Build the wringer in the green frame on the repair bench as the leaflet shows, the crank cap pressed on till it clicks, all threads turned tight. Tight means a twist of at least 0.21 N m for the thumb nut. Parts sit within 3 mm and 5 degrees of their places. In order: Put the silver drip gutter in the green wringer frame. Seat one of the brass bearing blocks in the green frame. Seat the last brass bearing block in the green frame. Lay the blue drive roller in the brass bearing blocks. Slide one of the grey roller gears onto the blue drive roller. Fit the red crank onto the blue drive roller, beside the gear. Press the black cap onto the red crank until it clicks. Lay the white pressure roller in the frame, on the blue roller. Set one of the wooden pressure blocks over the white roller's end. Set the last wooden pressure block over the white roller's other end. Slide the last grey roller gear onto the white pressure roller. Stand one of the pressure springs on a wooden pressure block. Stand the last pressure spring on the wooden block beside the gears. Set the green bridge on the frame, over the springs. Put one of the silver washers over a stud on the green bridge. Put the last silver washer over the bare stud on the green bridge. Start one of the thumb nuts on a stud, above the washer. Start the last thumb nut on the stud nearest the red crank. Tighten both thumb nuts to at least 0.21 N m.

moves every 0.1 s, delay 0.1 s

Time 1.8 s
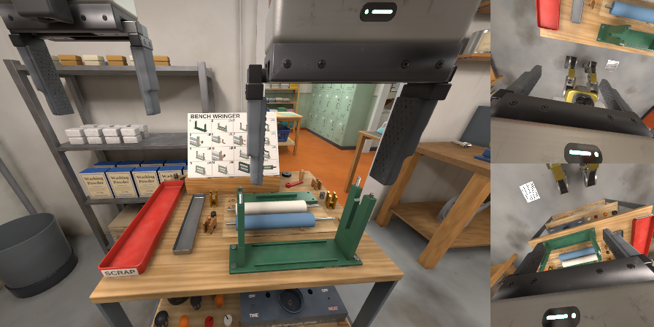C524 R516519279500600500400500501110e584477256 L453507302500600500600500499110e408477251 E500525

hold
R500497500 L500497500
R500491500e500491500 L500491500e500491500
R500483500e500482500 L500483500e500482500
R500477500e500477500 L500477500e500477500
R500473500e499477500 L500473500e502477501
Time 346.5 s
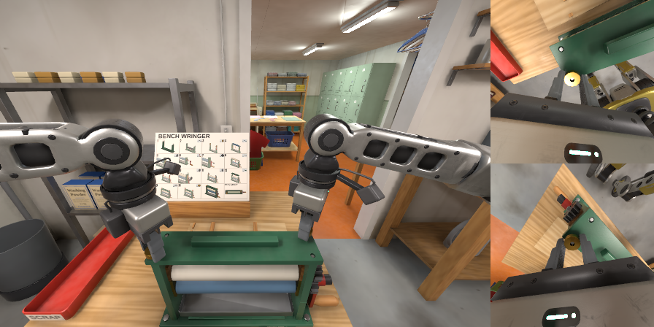C525 R532571311500600500427500432029e600530292 L455571299500600500567500426028e393514262 E487525

R500500502500559500500 L500500500500559500500
R500500502501559500500e501495499 L500500500500559500500e499507502
R500500502501559500500 L500500500500559500500
R500500502501559500500 L500500500500559500500
R500500502500559500500 L500500500500559500500e499508502
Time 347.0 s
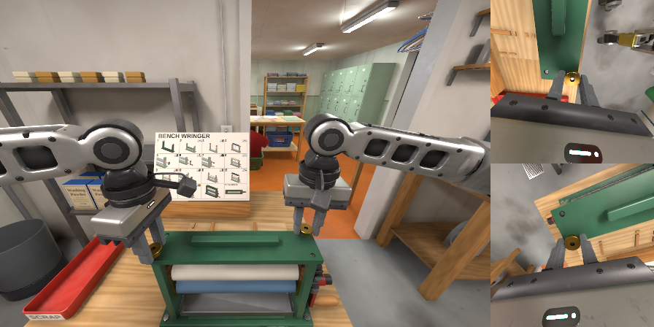C525 R532571311500600500406500533029e601528292 L455571299500600500465500406028e392519263 E487525

R500500502500555500500 L500500500500555500500
R501500502501535500500 L500500500500535500500
R501500502501514499500
hold
R501500501500500500500
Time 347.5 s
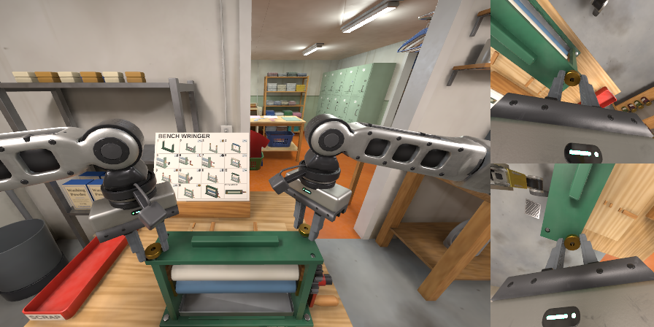C525 R532571311500600500444500583029e601528292 L455571299500600500416500445028e392521263 E487525

hold
hold
R501500501500524499500e500495499 L500500500500524500500e499502500
R501500501500544499510 L500500500500549500500
R501500501500533500508 L500500499500558500500e500504501
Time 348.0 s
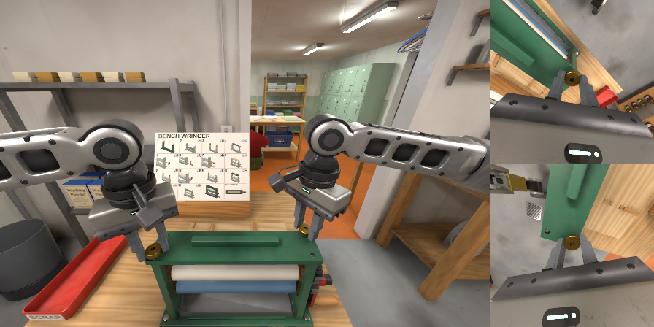C525 R532571311500600500465500594029e601527292 L455571299500600500406500467028e392522264 E487525

R501500501500509500500 L500500499500558500500
R500500500501478500500 L500500500500559500500
R499500500501454500500 L500500500500555500510
R500500500500443500500 L500500500500535500509e499502500
R500500500500441499500 L500500500500509500500
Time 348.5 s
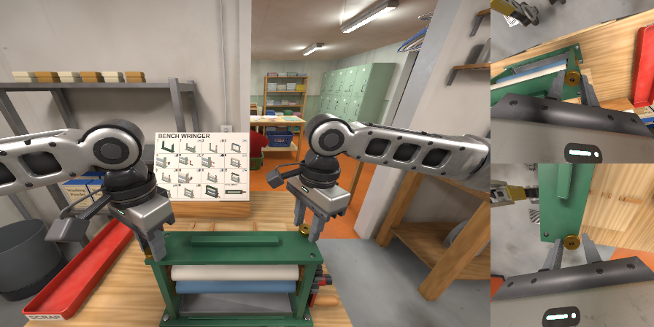C525 R532571311499600500443499582037e601528292 L455571299500600500422500563038e392525264 E487525

R500500500500441500500e499502501 L500500500500478500500
R500501500500441500500 L500500500500454500500
R500500500500441500500 L500500500500443500500
R500500500500441500500e499501501 L500500500500441500500e500493498
R500500500500441500500 L500500500500441500500
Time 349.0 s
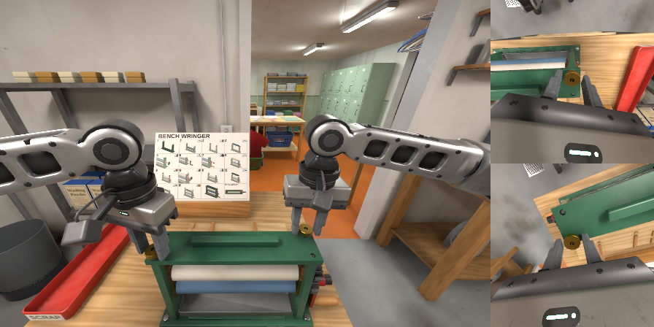C525 R532572311500600500400500498037e601530292 L455571299500600500401500517037e392524264 E487525

R500500500500441500500 L500500500500441500500e500491497
R500500500500441500500 L500500500500441500500
R500500500500441500500 L500500500500441500500
R500500500501441500500e500501500 L500500500500441500500e501491498
R500500500501441500500 L500500500500441500500
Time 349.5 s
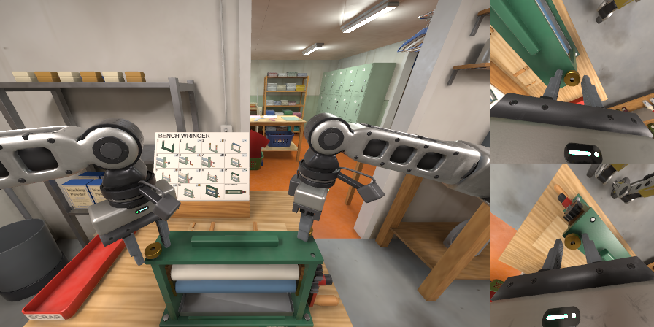C525 R532571311500600500466500406037e600531293 L455571299500600500449500414037e392518263 E487525

R500500500500442500500 L500499500500441500500
R500500500500442500500 L500500500499441500500e501492498
R500500500500441500500 L500500500499441500500
R500500500500441500500e501501500 L501500500500442500500
R500500500500441500500 L500500500500442500500
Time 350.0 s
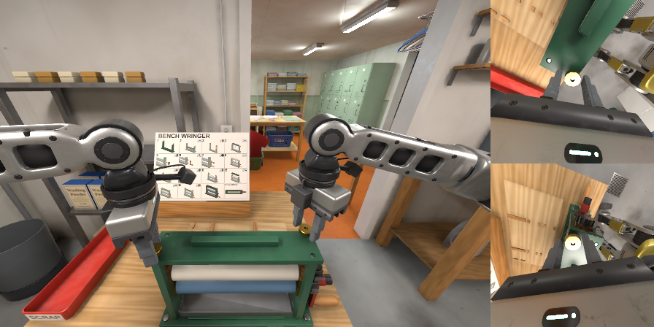C525 R532572311500600500568500426037e600533293 L455571299500600500553500415037e393514262 E487525

R500500500500441500500 L500500500500441500500e502490497
R500500500500441500500 L500500500500441500500
R500500500501441500500 L500500500500441500500e504488497
R500500500501441500500 L500500500500441500500
R500500500500445500463e500500500 L500500499500441500500
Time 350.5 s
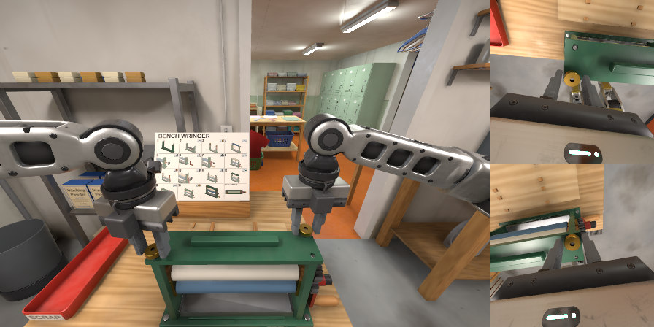C525 R532572311500600500597500526037e600535294 L455571299500600500600500507037e394509260 E487525

R500500500500466500500 L500500500500441500500
R501500500500492500500 L500500500500441500500e504488497
R501500500500522500500 L500499500500442500500
R501500500500546500500 L500499500500446500463e505487496
R500500500500557500500 L500500500500465500500
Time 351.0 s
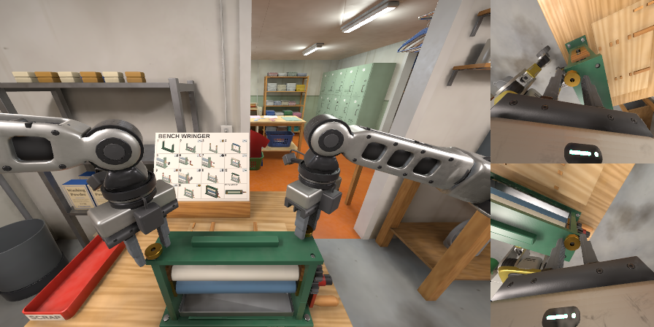C525 R532572311500600500590500543029e600534293 L455572299500600500540500591037e397503258 E487525

R500500500500559500500 L500500500500491500500
R500500500500559500500 L500500500500522500500
R500500500500559500500e501496499 L500500500500546500500
R500500500500559500500 L500500500500557500500
R500500500500559500500 L500500500500559500500e496511503
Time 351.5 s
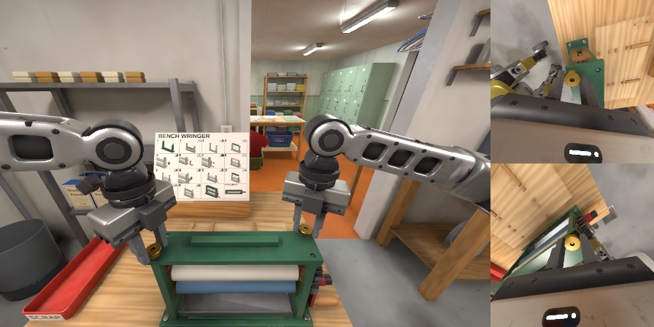C525 R532572311500600500580500440029e600533293 L455571299500600500561500579029e395506259 E487525

R500500500500559500500 L500500500500559500500
R500500500500559500500e500495499 L500500500500559500500e496510502
R499500501500559500500 L500500500500559500500
R499500501500559500500 L500500499500559500500
R499500501500559500500 L500500499500559500500e498508502
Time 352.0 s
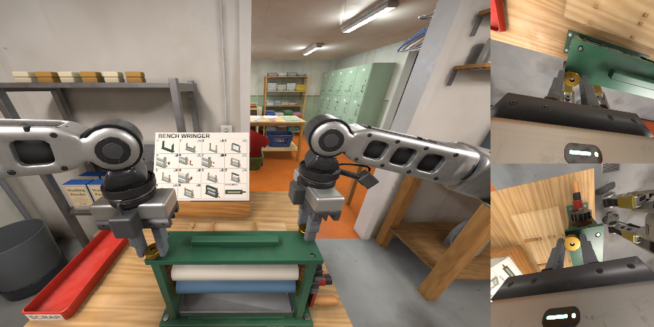C525 R532572311500600500483500401029e600531293 L455571299500600500598500482029e393512261 E487525

R499500501500559500500 L500500499500559500500
R499500501500559501500e502495498 L500500500500559500500
R499500501501559500500 L500500500500559500500
R500500502501559500500 L500500500500559500500e499507502
R500500502500559500500 L500500500500559500500
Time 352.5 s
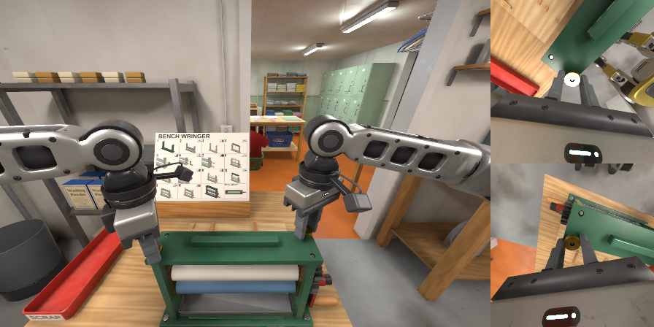C525 R532572311500600500405500469029e601530292 L455572299500600500529500404029e392516262 E487525

R500500502500559500500 L500500500500559500500
R500500502501559500500e501495498 L500500500500559500500e499507502
R500500502501559500500 L500500500500559500500
R500500502501559500500 L500500500500559500500
R501500502500559500500 L500500500500559500500e499506501
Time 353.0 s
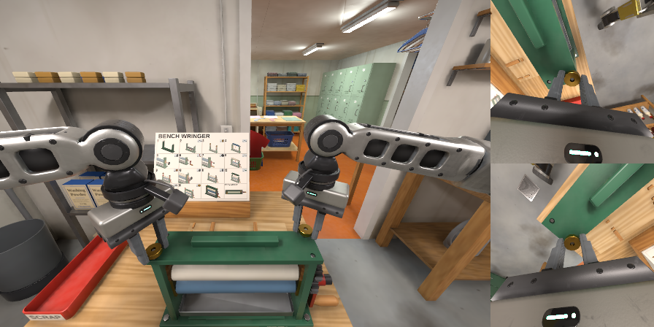C525 R532572311500600499428500570029e601528292 L455572299500600500429500430029e392521263 E487525

R501500501500555500510 L500500500500559500500
R501500501501535500508 L500500500500559500500
R501500501501509499500 L500500500500559500500e499506501
R501500501500478499500 L500500500500559500500
R501500501500454500500e500500500 L500500500500555500510
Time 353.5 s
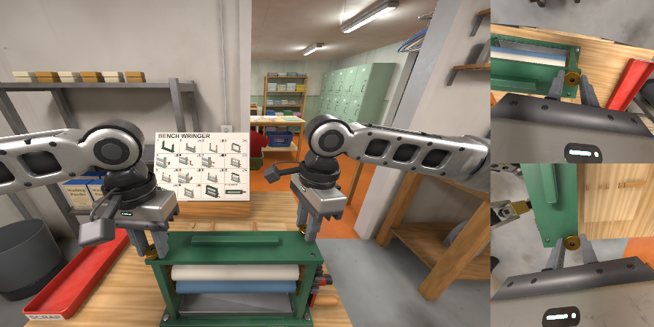C525 R532572311500600500478500598029e601528292 L455572299500600500405500531029e392524264 E487525

R501500501500443500500 L500500500500534499508
R500500500500440500500 L500500500500509500500
R499500500500441500500 L500500500500478500500
R500500500500441500500e500502501 L500500500500454500500e500493498
R500500500500441500500 L500500500500443500500
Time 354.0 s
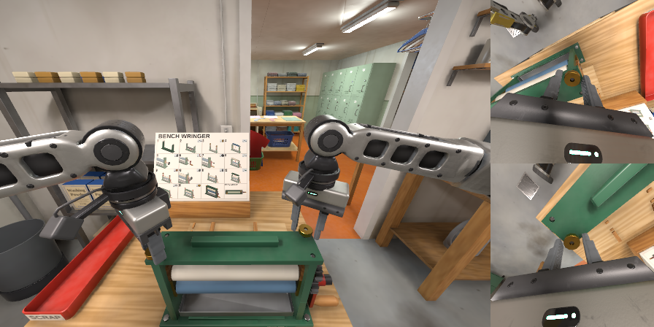C525 R532572311500600500409500541037e601529292 L455572299500600500417500556037e392525264 E487525

R500500500500445500500 L500500500500445500500
R500500500500465500500 L500500500500465500500
L500500500500487500500
hold
R500500500500500500500
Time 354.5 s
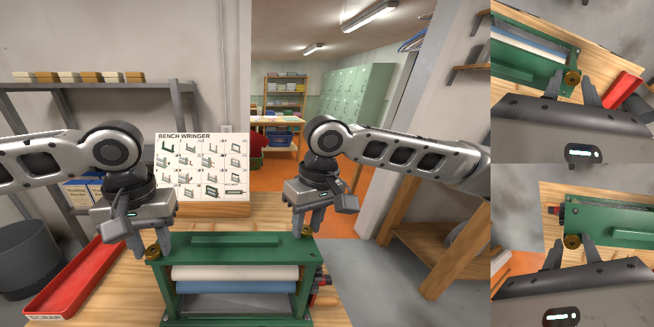C525 R532572311500600500405500468037e601530292 L455572299500600500401500486037e392523264 E487525

hold
hold
R500500500500476500500 L500500500500476500500e500494498
R500500500500452500500e500500500 L500500500500451500500
R500500500500442500500 L500500500500442500500
R500500500501441500500 L500500500499442500500
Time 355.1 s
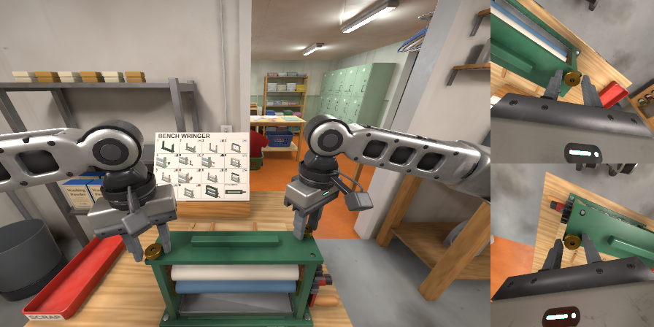C525 R532572311500600500422500437037e600530292 L455571299500600500412500453037e392521263 E487525

R500500500500441500500 L500500500499441500500e501491498
R500500500500441500500 L500500500500441500500
R500500500500441500500 L500500500500441500500
R500500500500441500500e500501500 L500500500500441500500e502491498
R500500500500441500500 L500500500499441500500
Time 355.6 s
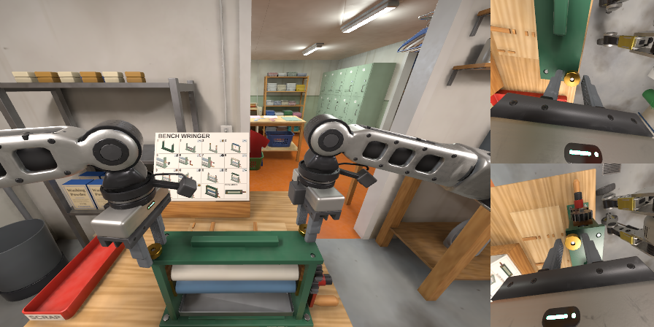C525 R532572311500600500530500405037e600532293 L455572299501600500512500401037e392516262 E487525

R500500500500442500500 L500499500500441500500
R500500500500441500500 L500500500500441500500e502491498
R500500500500441500500 L500500500500441500500
R500500500500441500500 L500500500499442500500e503489498
R500500500500441500500 L500500500499442500500
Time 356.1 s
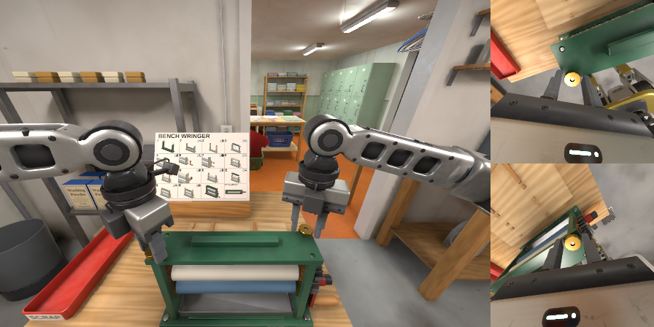C525 R532572311500600500598500483037e600534294 L455572299500600500594500465037e393511261 E487525

R500500500500441500500e501502500 L500500500500441500500
R500500500500445500463 L500500500500441500500
R500500500500466500500 L500500500500441500500e504488496
R501500500500492500500 L500500500500441500500
R501500500500522500500e503496498 L501499500500441500500
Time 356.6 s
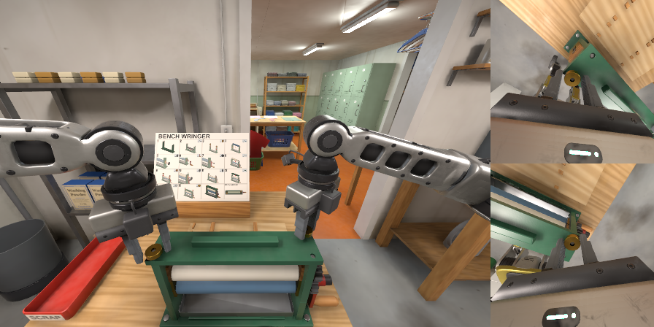C525 R532572311500600500578500562029e599535294 L455572299500600500575500567037e395506259 E487525

R501501500500546500500 L501499500500445500463
R501501500500557500500 L500500500500466500500
R500501500500559500500 L500500500500491500500
R500501500500559500500 L500500500500522500500e499502500
R500501500500559500500 L500500500500546500500
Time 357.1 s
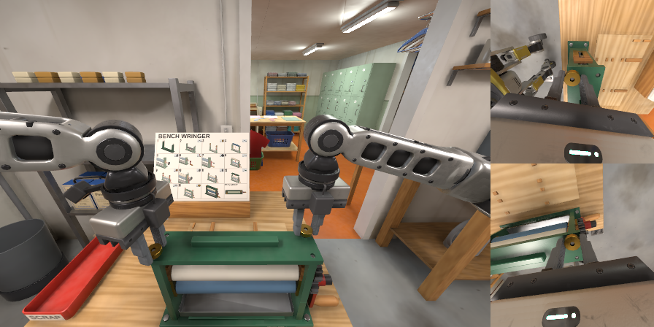C525 R532572311500600500598500479029e600534293 L455572299500600500526500597029e396503259 E487525

R500501500500559500500e500495499 L500500500500557500500
R500500500500559500500 L500500500500559500500
R500500500500559500500 L500500500500559500500e496510503
R499500500500559500500 L500500500500559500500
R499500501500559500500 L500500500500559500500
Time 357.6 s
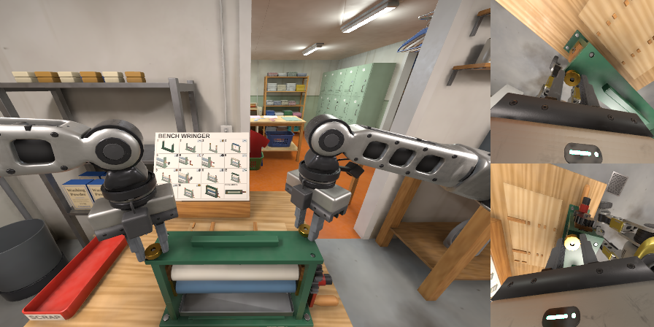C525 R532572311500600500527500404029e600532293 L455572299500600500597500525029e394510260 E487525

R499500501500559500500e500496499 L500500500500559500500e497509502
R499500501500559500500 L500500500500559500500
R499501501500559500500 L500500500500559499500e498507501
R499501501500559500500 L500500500500559499500
R499501502500559500500 L500500500500559500500
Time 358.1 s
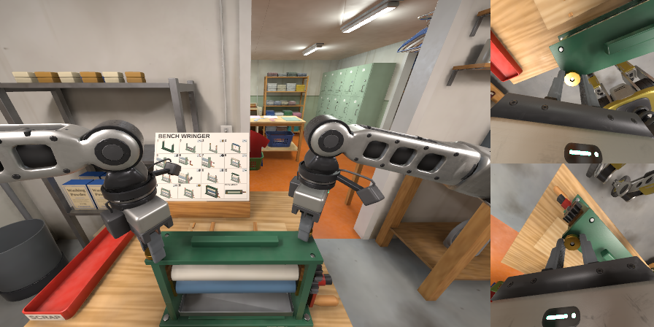C525 R532572311500600500427500432029e600531293 L455572299500600500567500426029e393514262 E487525

R500501502500559500500e502495498 L500500500500559500500
R500501502501559500500 L500500500500559500500
R500501502501559500500 L500500500500559500500e499505501
R500501502501559500500 L500500500500559500500
R500501502500559500500 L500500500500559500500
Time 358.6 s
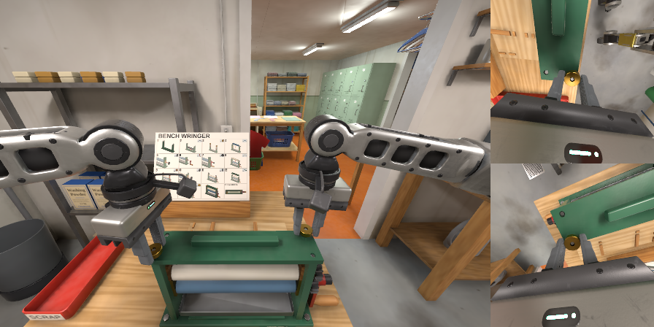C525 R532572311500600500406500533029e601529292 L455572299500600500465500406029e392519263 E487525

R500501502500559500500 L500500500500559500500e498507501
R501500502500560499500 L500500500500559500500
R501500502500556499510e500494499 L500500499500559500500
R501500501500535499508 L500500499500559500500
R501500501501509500500 L500500499500559499500e499505500
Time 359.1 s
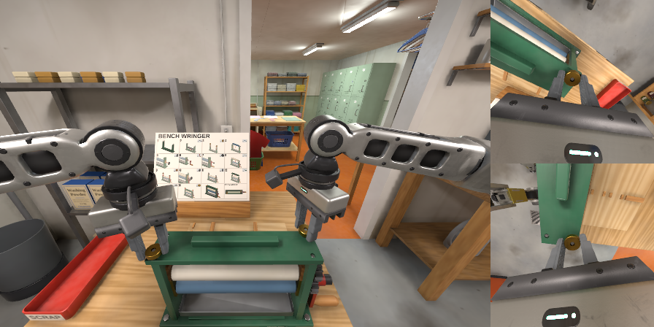C525 R532572311500600500480500598039e601527291 L455572299500600500401500488029e392523264 E487525

R500500500500478500500 L500500499500558499500
R500500500500454500500 L500500500500555500510
R500500500500443500500 L500500500500535500508
R500500499500441500500e501501500 L500500500500509500500
R500500500500441500500 L500500500500478500500
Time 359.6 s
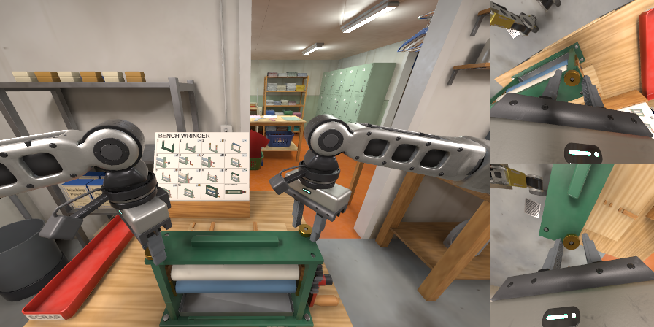C525 R532572311500600500427500568037e601528292 L455572299500600500425500566037e392525264 E487525

R500500500500441500500 L500500500500454500500e499494498
R500500500500441500500 L500500500500443500500
R500500500500441500500 L500500500500441500500e499491497
R500500500500441500500 L500500500500441500500
R500500500500441500500 L500500500500441500500
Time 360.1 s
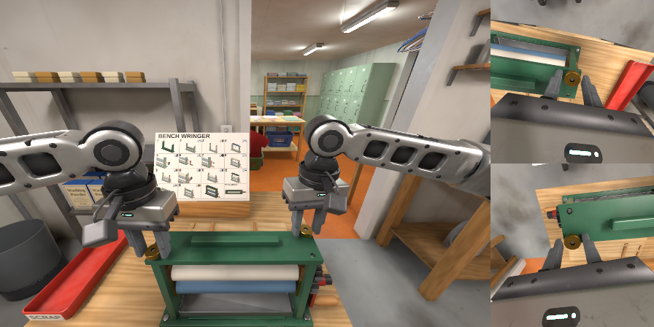C525 R532572311500600500403500476037e601530292 L455572299500600500400500495037e392523264 E487525

R500500500501441500500e500501500 L500500500500441500500e500493498
R500500500500441500500 L500500500500441500500
R500500500500441500500 L500500500500441500500e501491498
R500501500500441500500 L500500500499441500500
R500500500500441500500 L500500500499441500500
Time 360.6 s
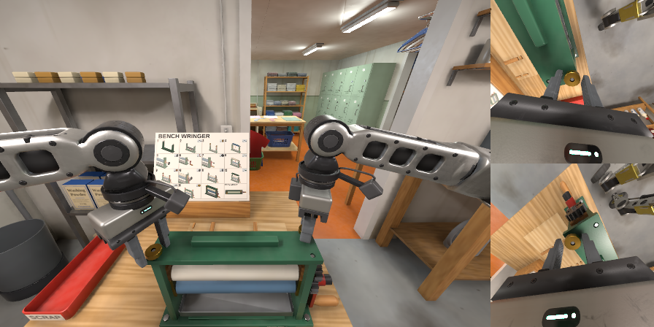C525 R532572311500600500487500401037e600532293 L455572299500600500468500405037e392518263 E487525

R500500500500441500500 L500500500500441500500e501491497
R500500500500441500500e500500500 L500500500500441500500
R500500500500442500500 L500500499500441500500
R500500500500442500500 L500500500500441500500
R500500500500445500500 L500500500500446500500e502491498
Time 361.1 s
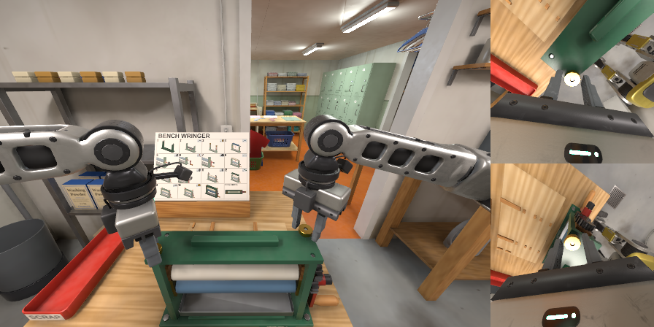C525 R532572311500600500582500442037e600533293 L455572299500600500570500428037e393514261 E487525

R500500500500465500500 L500500500500466500500
R500500500501487501500 L500499500500487500500
L500500500
R500500500500500500500
R500500500500496499500 L501500500500497500500
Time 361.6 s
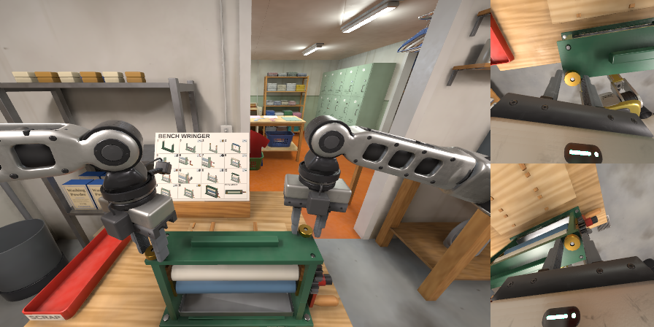C525 R532572311499600500598501481037e600534293 L455572299500600500593500463037e393512261 E487525

R500500500500476500500 L500500500500476500500
R500500500500455500500 L500500500500454500500e502492498
R500500500500444500500 L500500500500444500500
R500500500500445500463 L500500500499442500500e504489497
R500500500500465500500e499498500 L500500500499441500500
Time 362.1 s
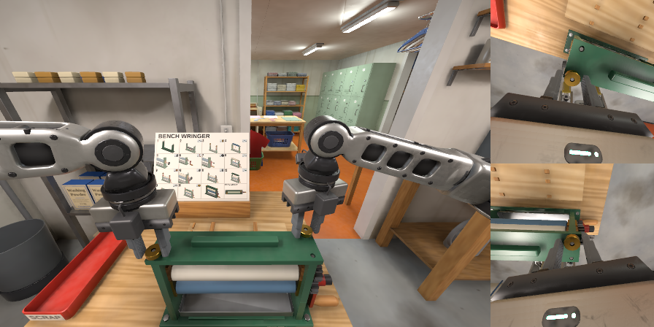C525 R532572311500600500589500546035e600536294 L455572299500600500596500528037e394509260 E487525

R500500500500491500500 L500500500500441500500
R501500500500522500500 L500500500500441500500
R501500500500546500500 L500500500500445500463e504489497
R500500500500557500500 L500499500500465500500
R500500500500559500500 L501500500500491500500
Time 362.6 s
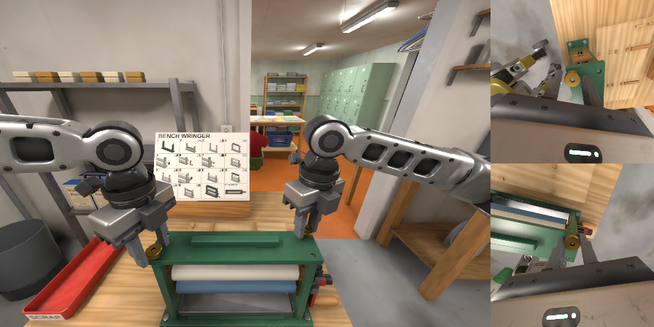C525 R532572311500600500597500523029e600534293 L455572299500600500525500597029e396503258 E487525

R500500500500559500500 L500500500500522500500
R500500500500559500500 L501500500500547500500
R500500500500559500500e501495499 L501500500500558500500e495510502
R500500500500559500500 L501500500500559499500
R500500500500559500500 L500500499500559499500
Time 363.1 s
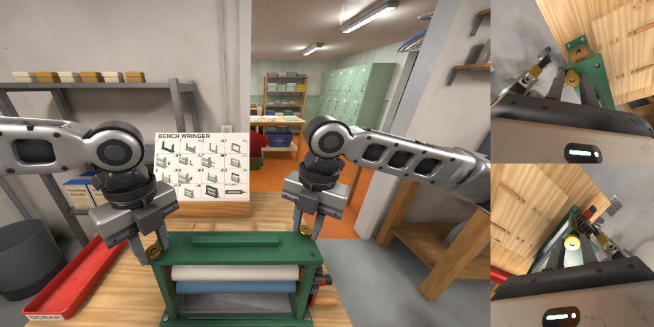C525 R532572311500600500565500424029e600533293 L455572299500600500577500564029e395508260 E487525

R500500501500559500500 L500500499500559499500e496510502
R499500501500559500500 L500500499500559500500
R500500501500559500500e501496499 L500500499500559500500
R499500501500559500500 L500500499500559500500
R499500501500559500500 L500500499500559500500e498508502
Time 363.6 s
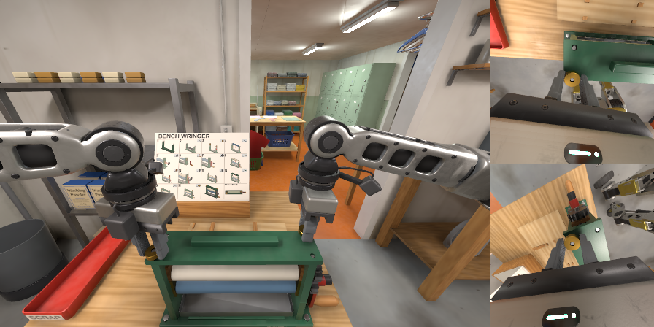C525 R532572311500600500463500407029e600531293 L455572299500600500592500462029e393513261 E487525

R500500501500559501500 L500500499500560500500
R500500501501559501500 L500500499500560500500
R500500502500559500500e501495499 L500500499500559500500e499507501
R500500502500559500500 L500500500500559500500
R500500502501560500500 L500500500500559500500
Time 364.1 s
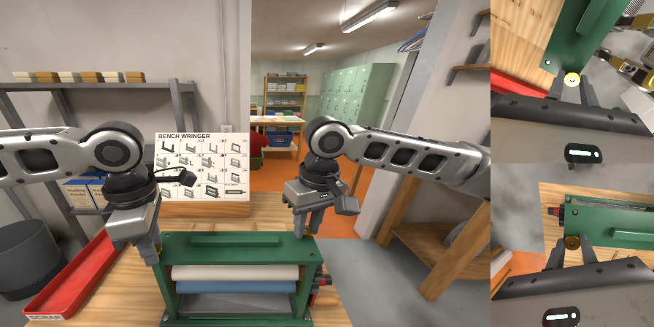C525 R532572311500600499401500490029e601529292 L455572299500600500508500400029e392518263 E487525

R500500502501560500500 L500500500500559500500e499507502
R500500502500559500500 L500500500500559500500
R500500501500559500500 L500500500500559500500
R500500501500559500500e500495499 L500500500500559500500e499506501
R500500501500555500510 L500500500500559500500
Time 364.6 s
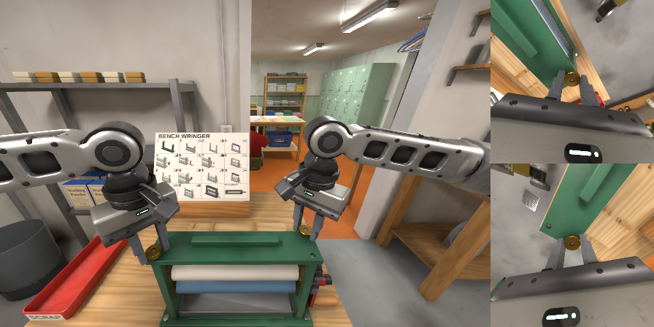C525 R532572311500600500446500584029e601528292 L455572299500600500415500447029e392522264 E487525

R500500501500535500508 L500500500500559500500
R501500501500509499500 L500500500500559499500e499505500
R501500500500479499500 L500500500500559499500
R500500500500457500500 L500500500500555500510
R499500500500447500500e499501501 L500500500500534500508
